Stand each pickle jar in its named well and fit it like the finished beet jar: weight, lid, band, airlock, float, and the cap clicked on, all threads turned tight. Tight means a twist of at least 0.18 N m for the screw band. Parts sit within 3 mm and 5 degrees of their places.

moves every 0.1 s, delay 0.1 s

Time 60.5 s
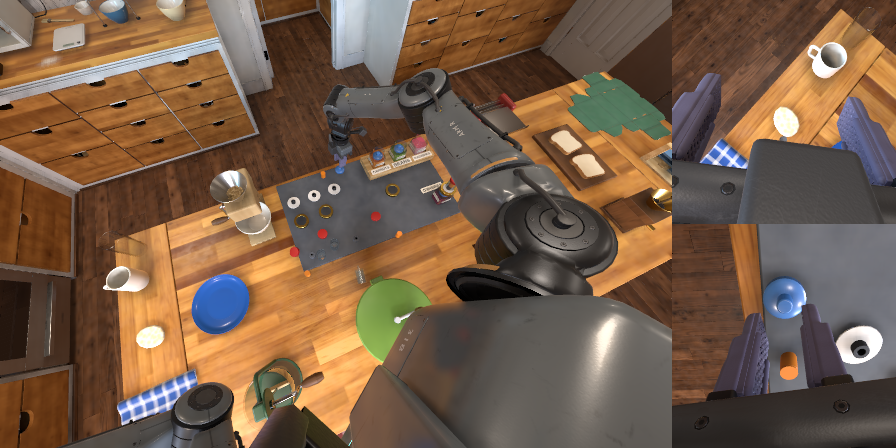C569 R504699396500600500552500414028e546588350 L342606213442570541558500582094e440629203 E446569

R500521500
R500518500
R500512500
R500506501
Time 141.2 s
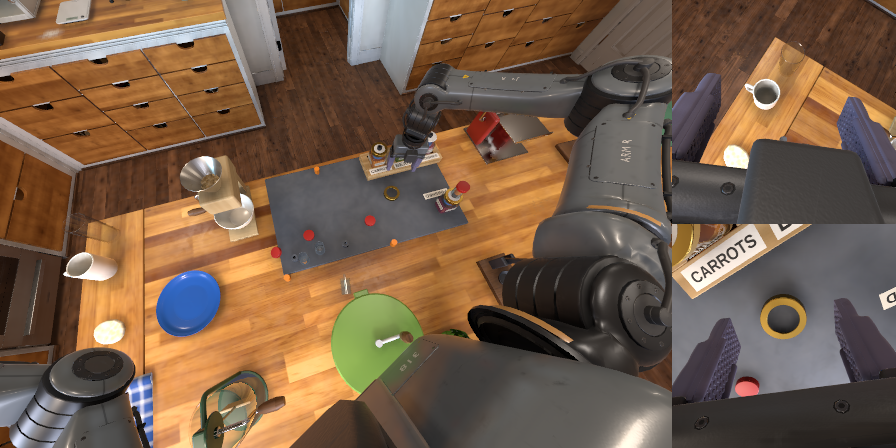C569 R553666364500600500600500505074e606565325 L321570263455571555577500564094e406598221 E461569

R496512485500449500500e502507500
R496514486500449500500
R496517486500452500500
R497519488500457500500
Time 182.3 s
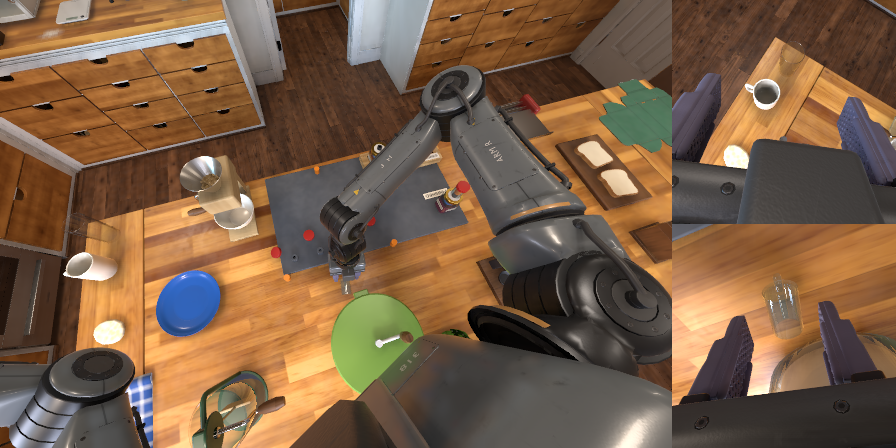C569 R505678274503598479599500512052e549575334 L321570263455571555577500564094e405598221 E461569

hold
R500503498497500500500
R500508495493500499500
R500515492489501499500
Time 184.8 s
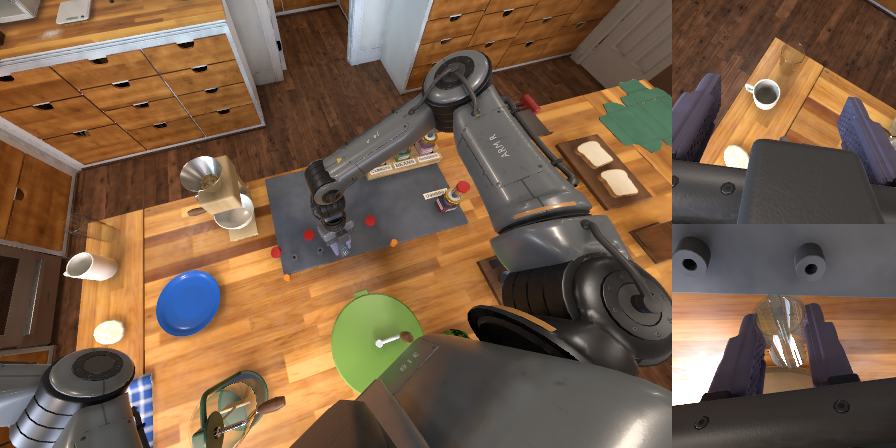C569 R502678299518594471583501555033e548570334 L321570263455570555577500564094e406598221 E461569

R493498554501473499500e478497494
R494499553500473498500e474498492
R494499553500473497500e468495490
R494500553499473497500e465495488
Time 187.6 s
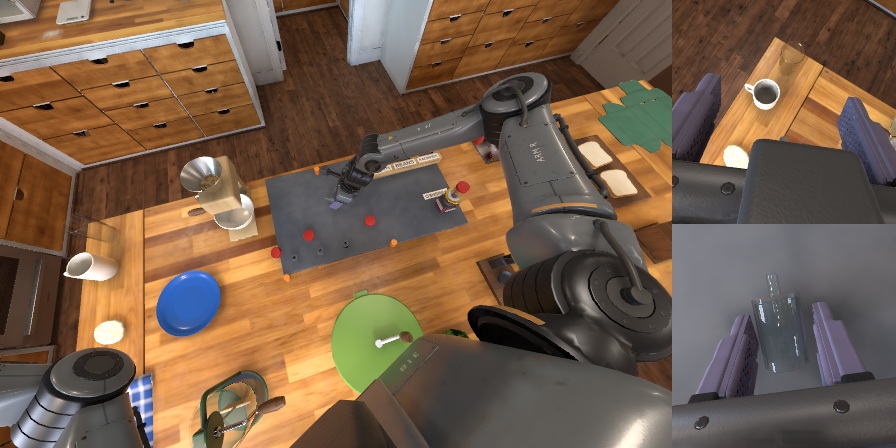C569 R495690346462592507518500598044e578578334 L321570263455571555577500564094e406598221 E461569

R500499500504500526500
R500499500504500525500
R500500500505499524500
R500500500505499522500
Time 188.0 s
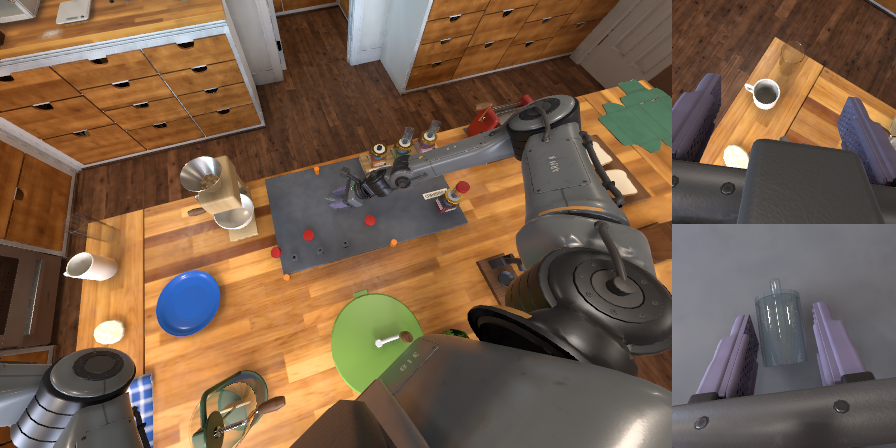C569 R495688346431571513519500598044e594584328 L321570263455571555577500564094e406598221 E461569

R501500499503500517500
R501500500502500511500
hold
hold
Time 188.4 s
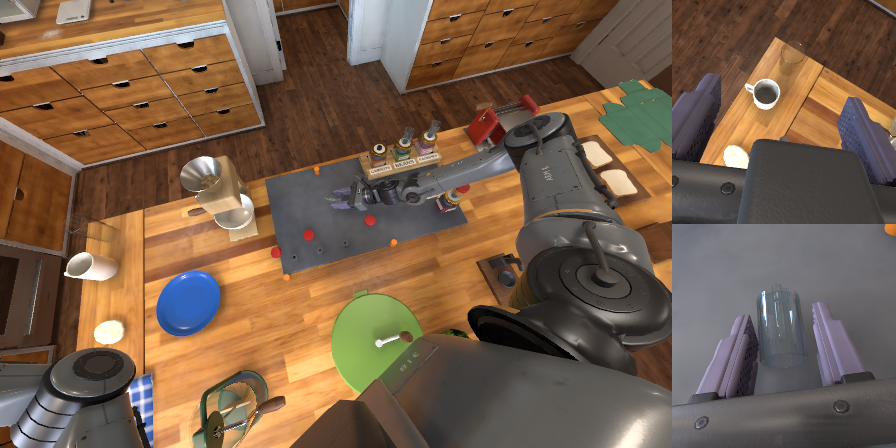C569 R495688346417553515518500598044e598591325 L321570263455571555577500564094e406598221 E461569

hold
hold
hold
hold
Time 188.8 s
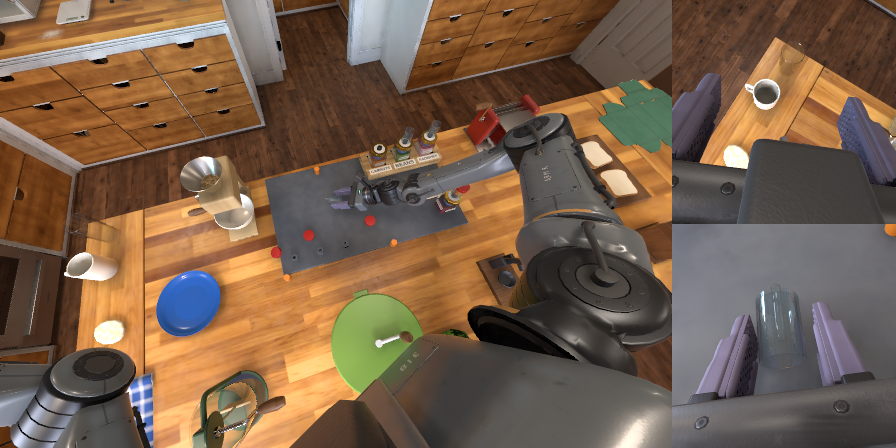C569 R495688346417553515518500598044e598591325 L321570263455571555577500564094e406598221 E461569

R500500499500500500486
hold
hold
hold
hold
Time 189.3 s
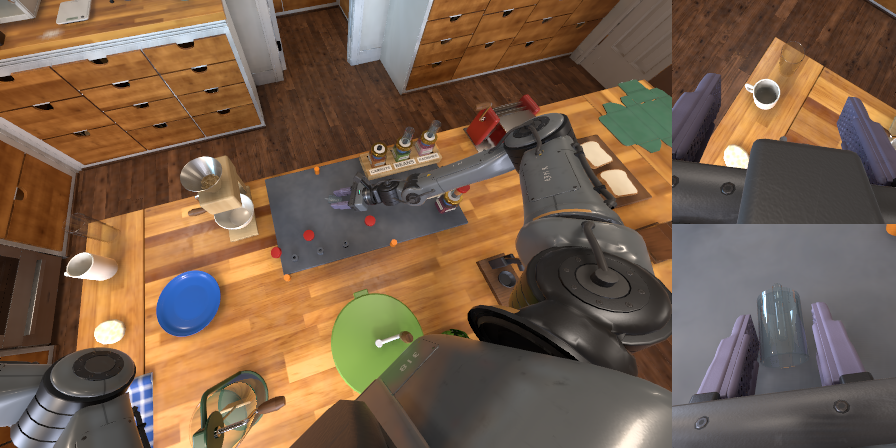C569 R495688346417553515518500598036e598591325 L321570263455571555577500564094e406598221 E461569

hold
R500499501
R500494501
R500486501
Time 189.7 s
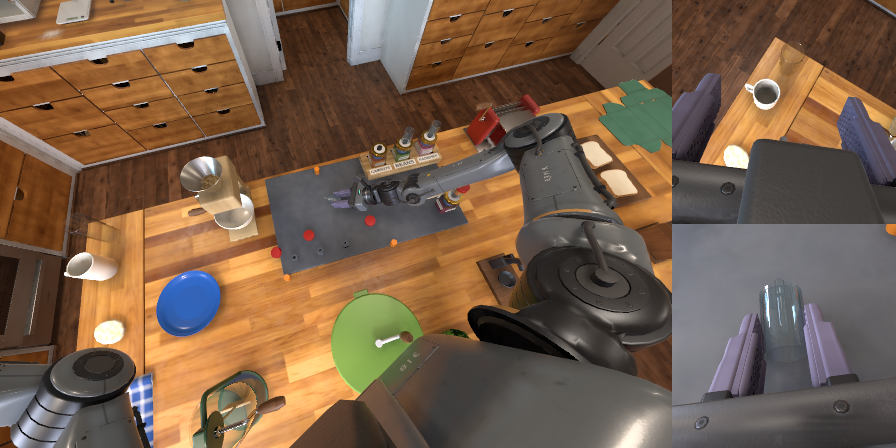C569 R495688346417553515518500598032e598590325 L321570263455571555577500564094e406598221 E461569

R503475503502499497500
R507466507504498492500
R513464514507497486500
R518469519511495479500
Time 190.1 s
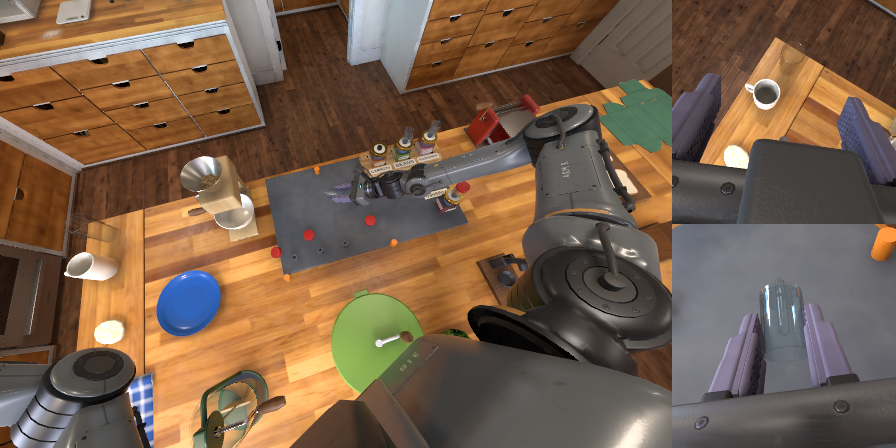C569 R497678348420557516517496598032e604583324 L321570263455571555577500564094e406598221 E461569

R521476522512493475500
R523482524511492474500
R524485524510492474500
R523484523510491474500
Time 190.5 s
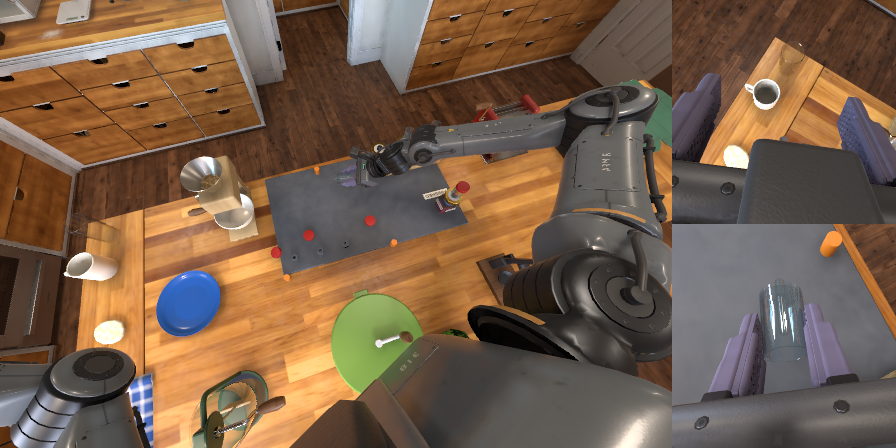C569 R506667357442578521502475597032e608573323 L321570263455570555577500564094e406598221 E461569

R523484524509491473500e478482513 Le500501500
R524483525508491473500
R524482524506490473500
R525483523505490472500
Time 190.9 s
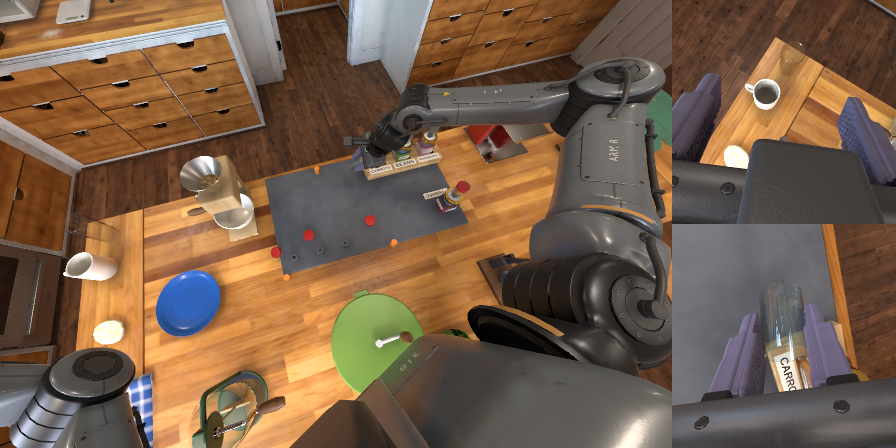C569 R516659368472592527477466591032e601566327 L321570263455570555577500564094e406598221 E461569

R524483524504490472500
R524482524503490472500
R524483523502490472500
R523485523501490472500e457485507
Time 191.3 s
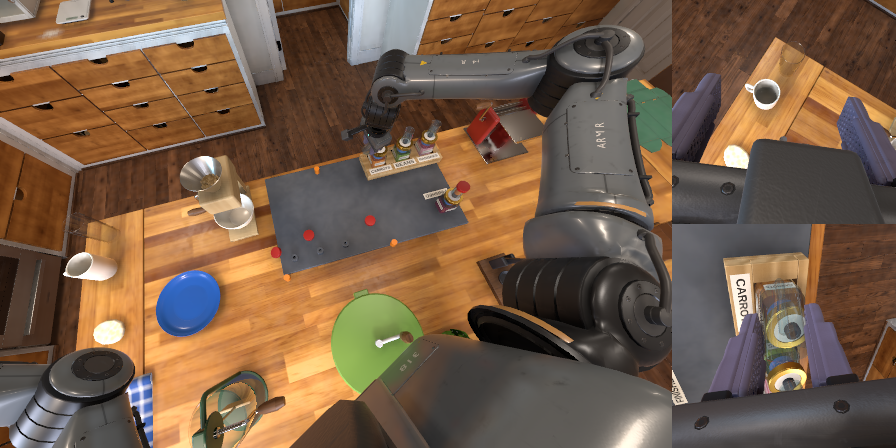C569 R527651378507595532451476583032e586559332 L321570263455570555577500564094e406598221 E461569

R520493520500492476500e456485505
R515501516500494481500e461491503
R510508510500496487500
R505512504500498493500
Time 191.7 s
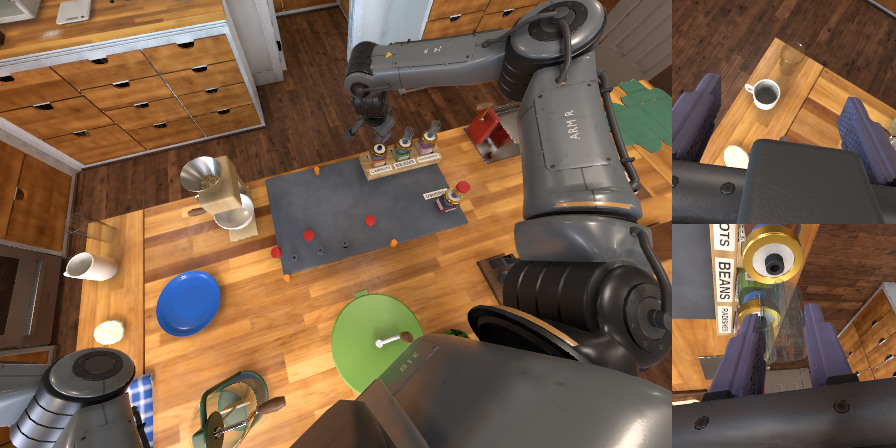C569 R536647386535587535435496576032e569554334 L321570263455570555577500564094e406598221 E461569

R502509501
hold
hold
R500502500
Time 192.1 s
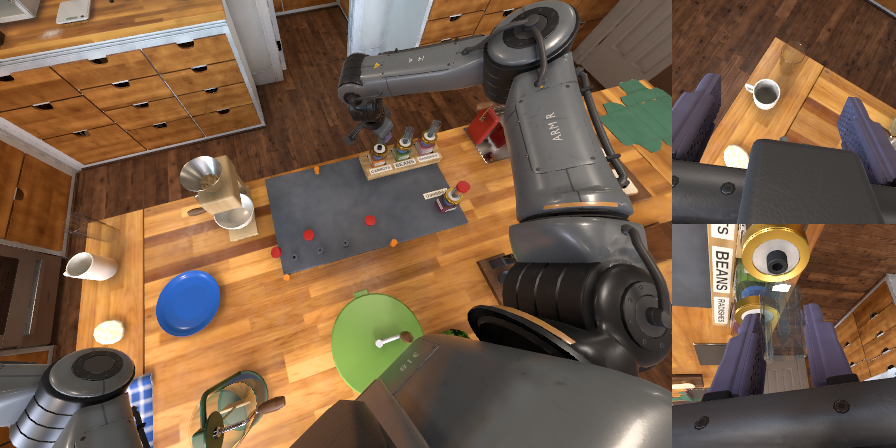C569 R537651388540585535434500575032e565555335 L321570263455571555577500564094e406598221 E461569

R500503500
R500503500
R499503500
R499504500
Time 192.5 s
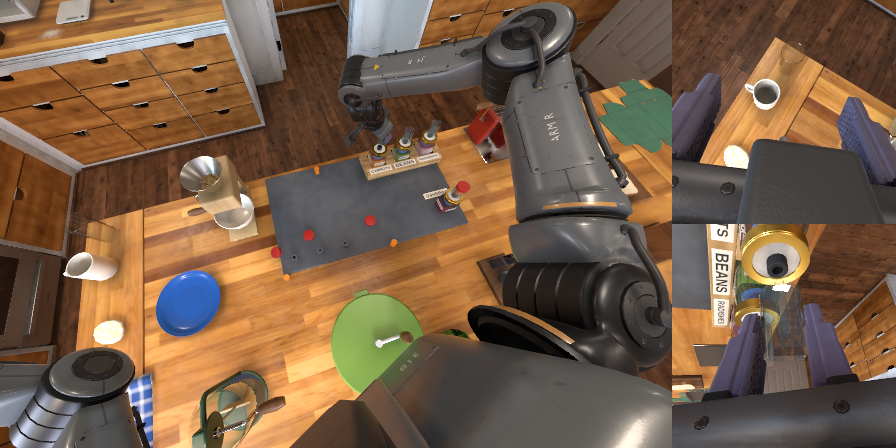C569 R537652388540585535434500575032e565556335 L321570263455571555577500564094e406598221 E461569

R500503500
R500501500
hold
hold
R500503500
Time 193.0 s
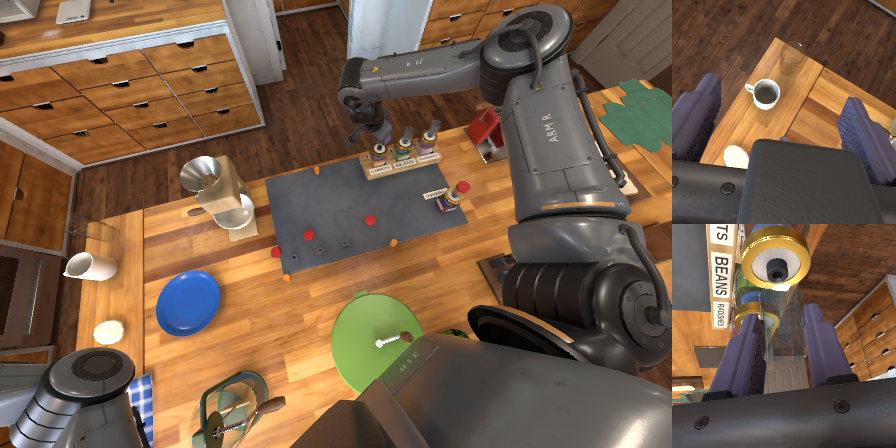C569 R537653388540585536434500575032e565557335 L321570263455571555577500564094e406598221 E461569

R499506499
R500507499
R500508500
R500509500
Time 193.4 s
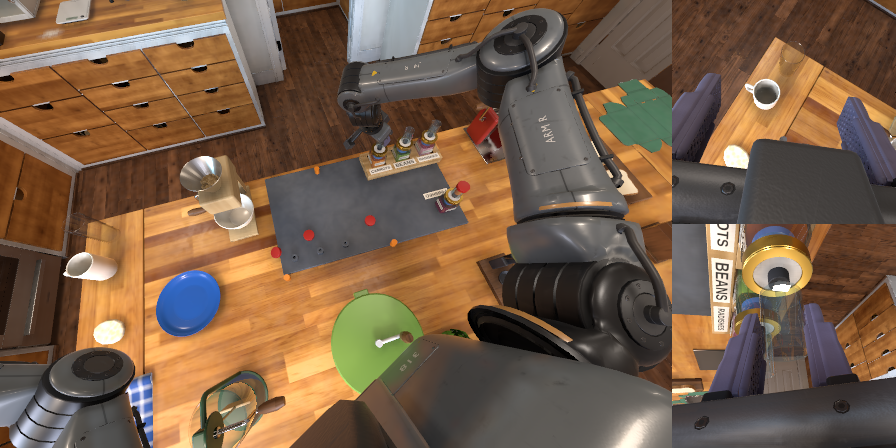C569 R537655387540585536434500575032e564558335 L321570263455571555577500564094e406598221 E461569

R500509500
hold
R500502500
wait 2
R500502500499500500514
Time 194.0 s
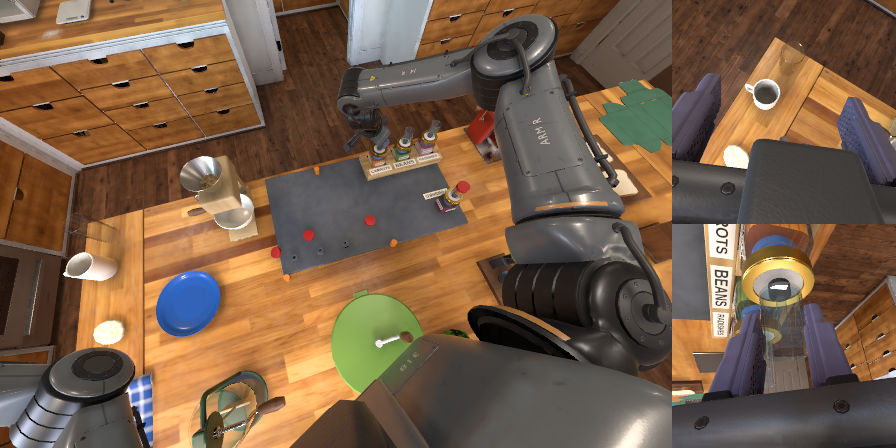C569 R537658387540584536434500575032e563559335 L321570263455570555577500564094e406598221 E461569

hold
R500502500500500501500
hold
hold
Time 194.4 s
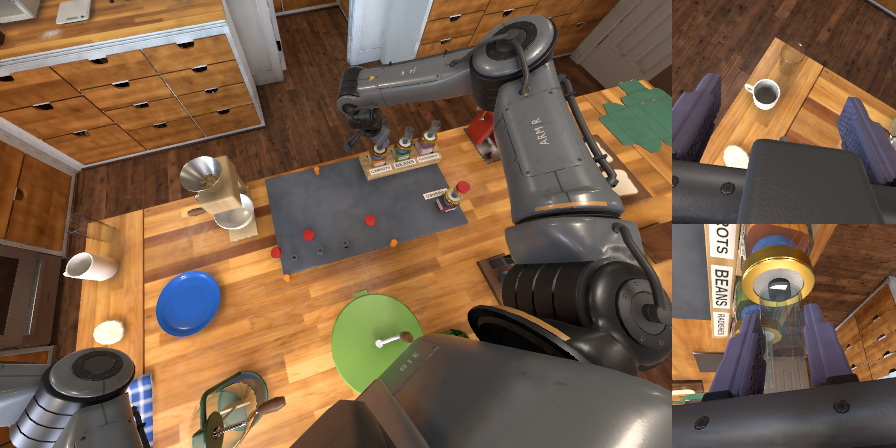C569 R537658388540585535434500575032e563559335 L321570263455570555577500564094e406598221 E461569

R501501500
R501496500
R500488500
R499480500
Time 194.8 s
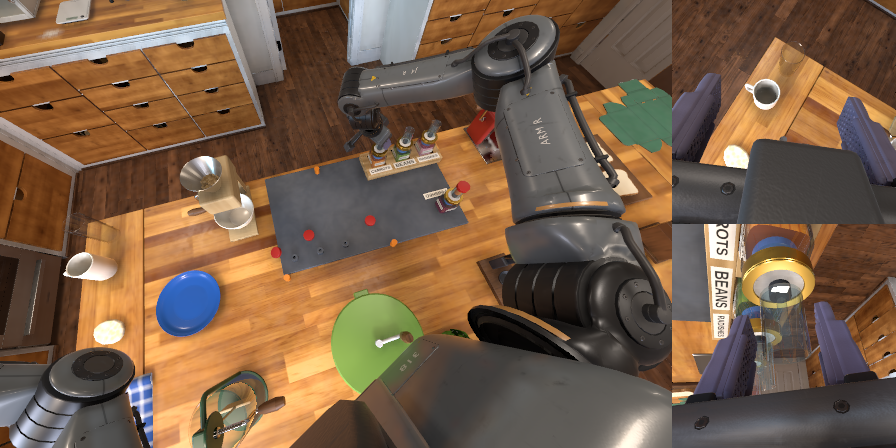C569 R537658388540585535434500575046e564559335 L321570263455571555577500564094e406598221 E461569

R500473500
R497476499500501501487
R490488499500504503500
R477501497499509507500
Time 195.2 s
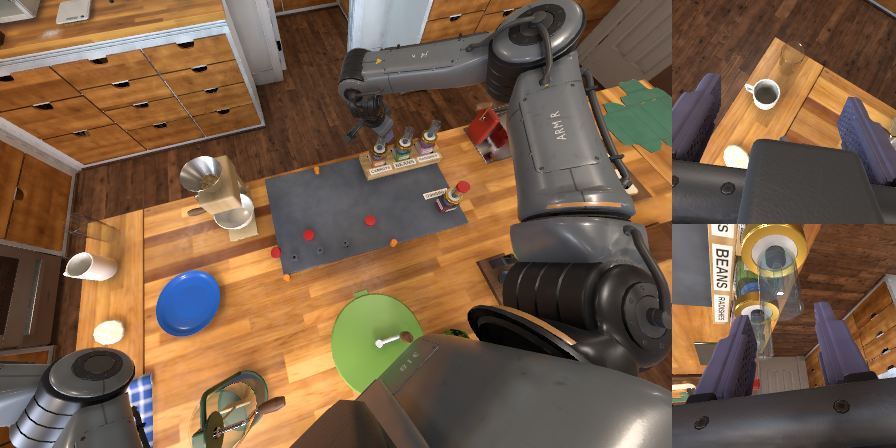C569 R537648387539585535434499575046e566554335 L321570263455570555577500564094e406598221 E461569

R463511494499515513500
R453518493499519516500
R450522492497520516500
R449523492496521515500
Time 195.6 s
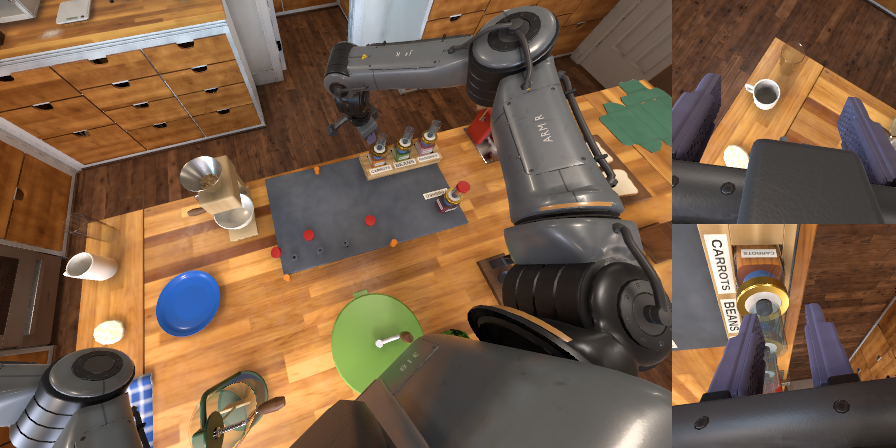C569 R522651385530592526452490587033e558558335 L321570263455571555577500564094e406598221 E461569

R449523493496522515500
R450524493496522514500
R451524492495521513500
R452526492494520512500
